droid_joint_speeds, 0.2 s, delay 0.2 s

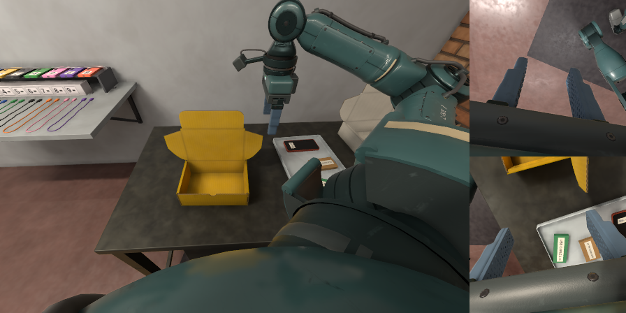R joints 116 90 -94 122 102 -109 -13, 316 -395 297, 1 0 -100, 73 -68 0, 85. L joints 119 63 -96 116 111 -102 9, 374 270 329, 0 1 -100, -71 -70 0, 46. Torso joints 349. Base. Head -43 45. Camera 89 -56 550, 52 -49 -70, -68 -73 0

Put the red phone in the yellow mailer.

[0.00, 0.45, -0.26, -0.46, -0.46, 0.15, -1.04, 0.23, 0.00, 0.00, 0.00, 0.00, 0.00, 0.00, 0.00, 0.58, 0.000, 0.000, 0.000, 0.00, 0.00, 0.00]
